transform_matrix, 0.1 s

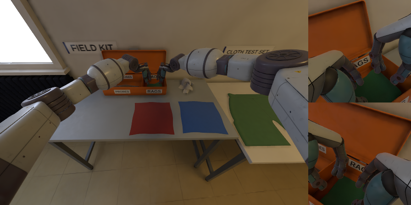R 967 -43 937, -2 30 -95, 98 18 4, 30, tips 21 33 153, 30 83 154, 6 83 154. L 962 47 936, -3 -30 -95, -99 16 -2, 29, tips 21 -33 153, 30 -83 154, 6 -83 154. Base. Head 0 45. Camera 196 0 1448, 71 0 -71, 0 -100 0
right matrix: -0.187 0.982 -0.018 0.967 0.936 0.184 0.302 -0.043 0.300 0.039 -0.953 0.937; gripper: 0.030; thumb: 0.021 0.033 0.153; index: 0.030 0.083 0.154; middle: 0.006 0.083 0.154
left matrix: -0.162 -0.986 -0.026 0.962 -0.940 0.163 -0.298 0.047 0.298 -0.024 -0.954 0.936; gripper: 0.029; thumb: 0.021 -0.033 0.153; index: 0.030 -0.083 0.154; middle: 0.006 -0.083 0.154
base: 0.000 0.000 0.000
head: 0.001 0.786

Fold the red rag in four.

right matrix: -0.184 0.983 -0.027 0.966 0.936 0.184 0.302 -0.044 0.302 0.031 -0.953 0.942; gripper: 0.029
left matrix: -0.157 -0.987 -0.043 0.960 -0.940 0.163 -0.298 0.048 0.301 -0.007 -0.954 0.942
